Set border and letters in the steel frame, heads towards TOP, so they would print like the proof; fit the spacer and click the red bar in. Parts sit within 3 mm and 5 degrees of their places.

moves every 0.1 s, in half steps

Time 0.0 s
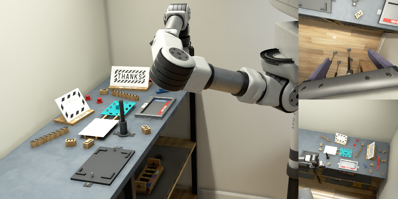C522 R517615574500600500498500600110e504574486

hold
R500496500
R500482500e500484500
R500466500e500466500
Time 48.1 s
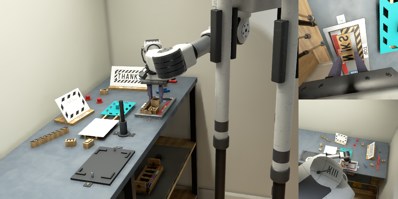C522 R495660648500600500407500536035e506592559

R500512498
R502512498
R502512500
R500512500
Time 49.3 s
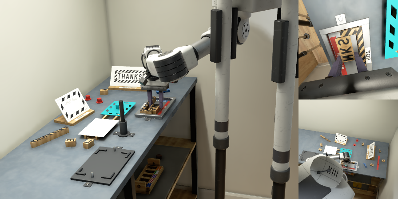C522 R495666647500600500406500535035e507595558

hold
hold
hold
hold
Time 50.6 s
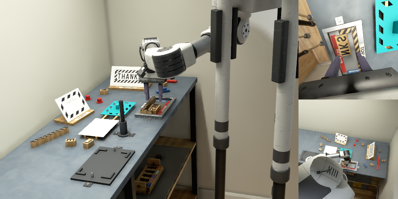C522 R493658650500600500406500535048e506592559

R440498560500494500500
R422500577500492500500e438510578
R414500586500490500500e438510590
R411500590500490500500e443510592
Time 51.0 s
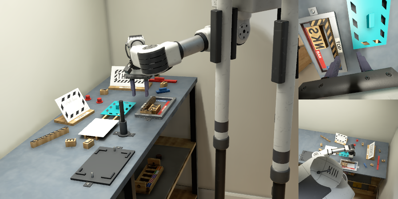C522 R477658666500600500404500529048e494593574

R409500590500492502500
R409500590500492502500
R409500590500490502500
R409500590502490502500
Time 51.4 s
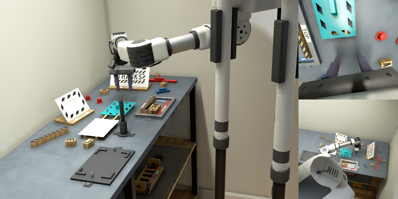C522 R459658685501600499403501522048e484593595

R409500590502490502500
R410500588502490502500
R414502584500492502500
R421506575500492502500
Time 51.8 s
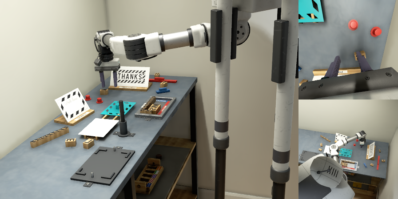C522 R443658701501600500401501517048e480592618

R444512554
R468518530
R485514511
hold
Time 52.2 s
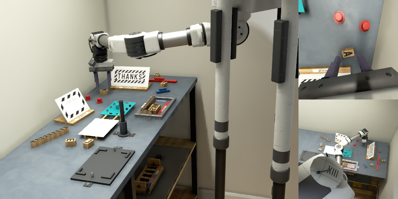C522 R435661709501600500401501514048e480593631

hold
hold
R500508500
R500518500
R500524500500502500500
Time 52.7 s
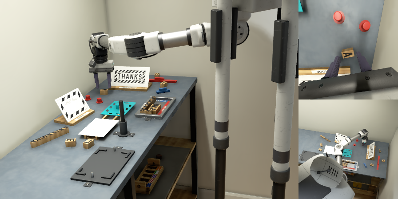C522 R435663709500600500401500515048e480594631

R500526498
R500520498
R500512500
hold
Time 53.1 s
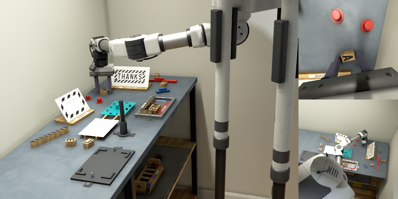C522 R435667708500600500401500515048e481596631

hold
R500500500500500500475
hold
hold
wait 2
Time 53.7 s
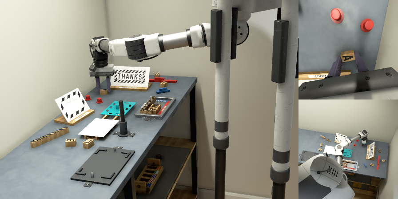C522 R435667709500600500401500515036e481596631

hold
hold
hold
R509490493
R521476481500502500500
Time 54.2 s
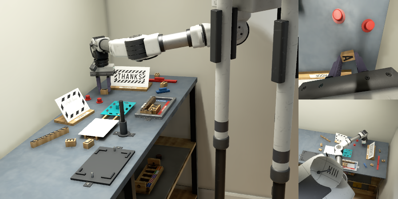C522 R436666708500600500401500516035e481596630

R547454459500504500500e495488429
R573442437500506500500
R590456422500508498500
R596478417500510498500
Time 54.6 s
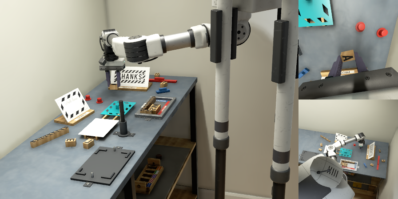C522 R451656694499600500402499520035e481593611

R598494415498510498500
R600498415498510498500
R600500413500510498500
R600502413500510498500e541508403
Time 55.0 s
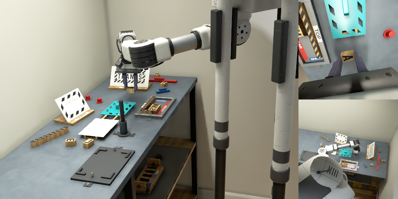C522 R471656676499600501404499527035e486592589

R600502415498510498500
R600502417498510498500
R594504418500508498500
R585508426500508498500
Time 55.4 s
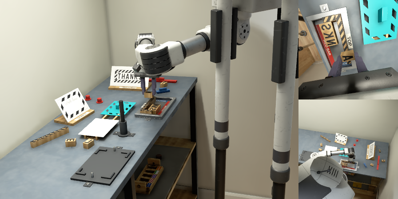C522 R491656659499600501406499533035e496592571

R562514446
R536518470
R515514489e511514491
hold
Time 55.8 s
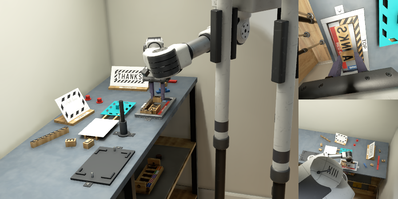C522 R498659654500600500406500535035e502593563

R500500500500502500500
hold
hold
hold
R500504500
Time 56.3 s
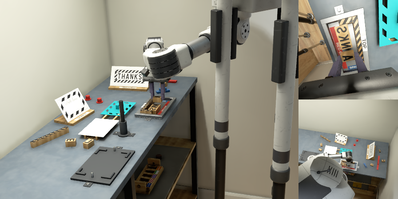C522 R498659654500600500407500536035e502594563

R500508500
R498510500
R498510498
R500512498
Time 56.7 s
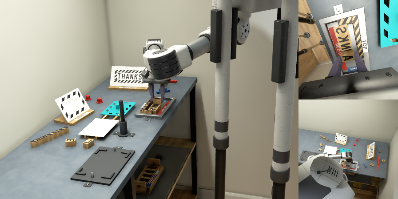C522 R497661654500600500407500536035e502594563

R500512498
R500512500
R500512500
R500512500
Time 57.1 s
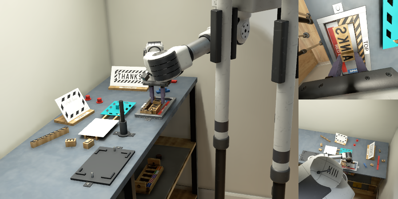C522 R497664653500600500407500536035e503595563

R500510498
R498510496
R498508496
R498506496
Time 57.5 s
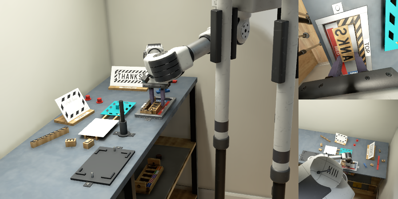C522 R497666653500600500407500536035e503596563

R500504498500500500510
R500504500500500500505
hold
hold
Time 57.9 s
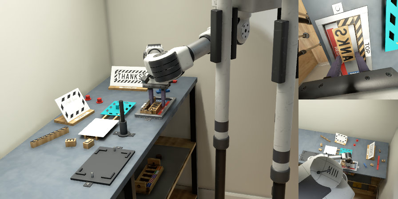C522 R497666653500600500407500536040e503596563

hold
hold
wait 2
R500488500
R500476500500500500503
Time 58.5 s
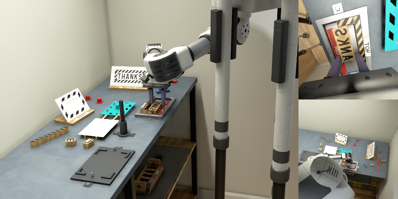C522 R497665653500600500407500536040e503596562

R500462500
R502458506500504500508
R506470530500512500500
R514490559500524500500e454502559
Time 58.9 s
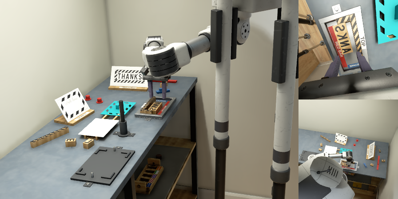C522 R498658657500600500409499541048e501592564

R524500592500536500500e435512594
R528500616500546500500e427514623
R529500628500550500500
R525502628500550500500
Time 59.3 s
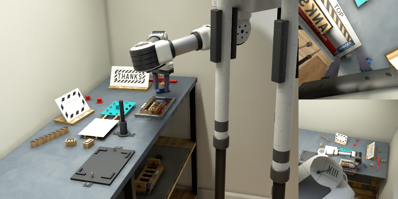C522 R504658680500600500427500568048e487594588

R519500628500550500500
R515500629502552500500
R509500631502552500500
R503500631502552500500e493500628
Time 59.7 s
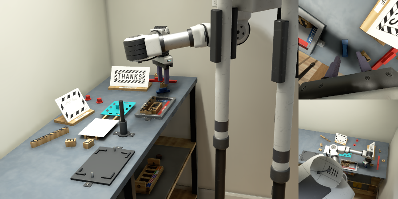C522 R507658707500600500457500590048e480593617

R497498630500550500500e503500627
R491500630500550500500
R485500629502552500500
R481500629502552500500
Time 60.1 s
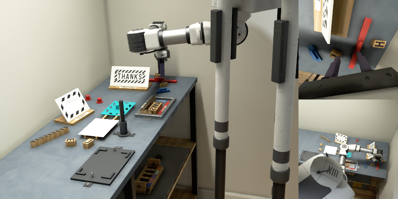C522 R505658734500600500493501600048e482593643

R477500625502548500500
R478504613502544502500
R482514579502532502500
R487518545502518500500
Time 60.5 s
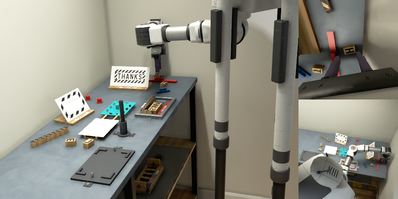C522 R503660754500600499520501598048e490592664

R491514517502506500500
hold
hold
hold
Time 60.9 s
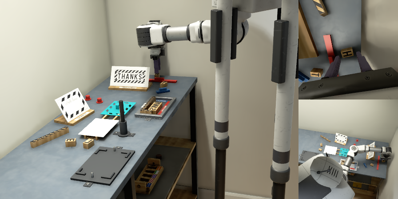C522 R502661756500600500521500598048e491593666

hold
hold
R498508500
R498518498
R498526498
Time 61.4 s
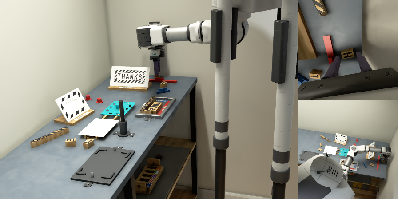C522 R501663755500600500521500598048e491594666

R498526498
R500520500
R500512500
hold
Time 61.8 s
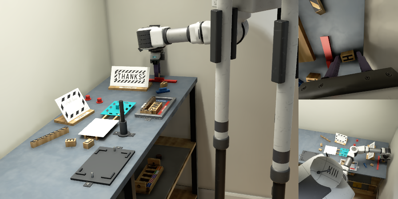C522 R501667755500600500521500598048e491596666

hold
R500500500500500500475
hold
hold
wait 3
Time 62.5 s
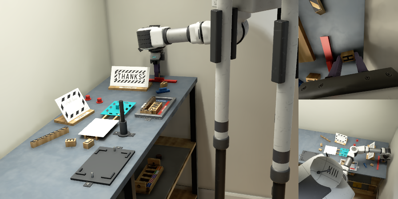C522 R501667755500600500521500598035e491596666

hold
hold
R500490500
R500476498
R499456484500494500500
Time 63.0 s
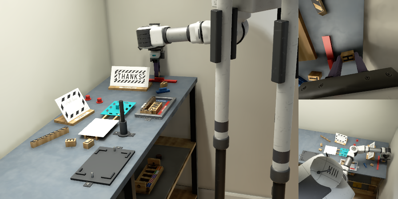C522 R501665755500600500521500598035e491594665

R501446462500484500500
R499454428500470500500e467488431
R499476398500456500500
R497492379500450500500
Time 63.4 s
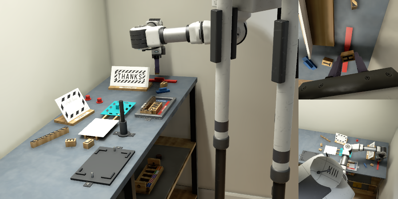C522 R501656739499600501497499600035e485591652

R499498374498448498500
R499502372498446498500
R499502372498446498500
R499502372498446500500
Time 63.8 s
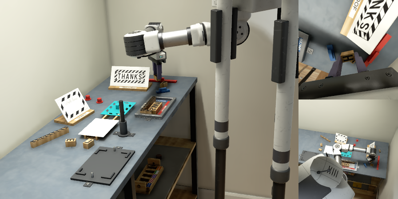C522 R500656716500600501464499593035e480592627

R499502372498446500500e505508370
R499502372498446500500e515510369
R499502372498446498500e527510370
R499500372498446498500
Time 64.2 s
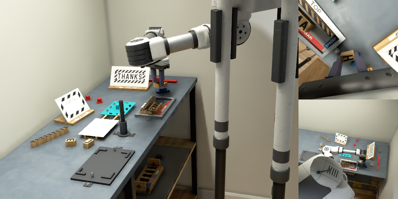C522 R500656686500600500428500570035e483593600

R499500374500446500500
R500504380500448500500
R500508392498454500500
R499514424498468500500
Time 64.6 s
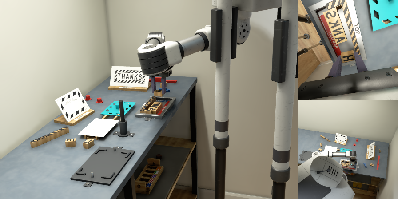C522 R499657662499600500409499541035e494593574

R499518456498482500500
R499512482e513512483
hold
R500500500
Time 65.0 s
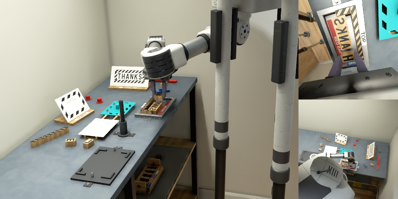C522 R499659659500600500407500536035e498594568

R500500500500500500500
hold
R500504500
R500508500
R500510500
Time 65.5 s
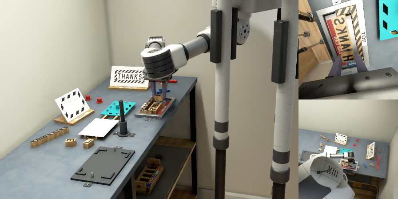C522 R499660659500600500407500536035e498595568

R500510500
R500512500
R500512498
R500512498
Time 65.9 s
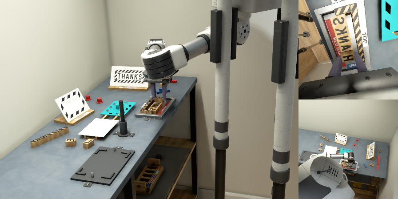C522 R499662658500600500407500536035e499596568

R500512500
R500512500
R500510498
R498510496
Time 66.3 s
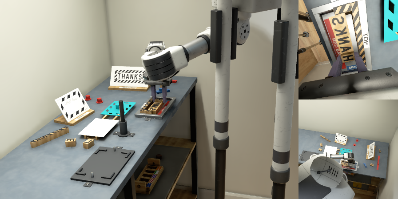C522 R499664658500600500407500536035e499597568

R496508496
R498506496
R500506498500498500510
R500504500500498500505
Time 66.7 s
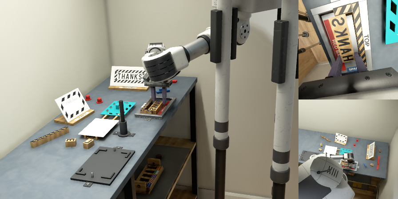C522 R499666657500600500407500536035e499597567

R500502500500500500500
hold
hold
hold
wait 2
